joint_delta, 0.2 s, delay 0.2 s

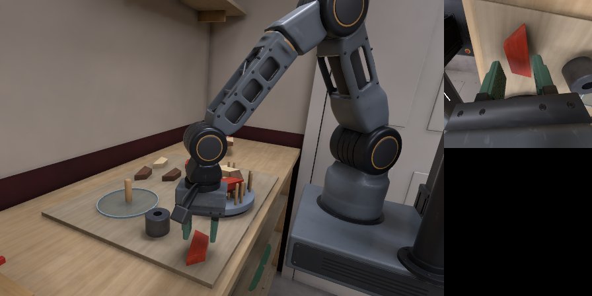R joints -43 25 118 1 37 113, 348 269 61, -1 0 -100, 95 32 0, 43. Torso joints 526. Base. Camera 149 664 373, 37 -88 -29, -91 -40 7

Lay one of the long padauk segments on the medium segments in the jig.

R499528499497472503500 B500500500
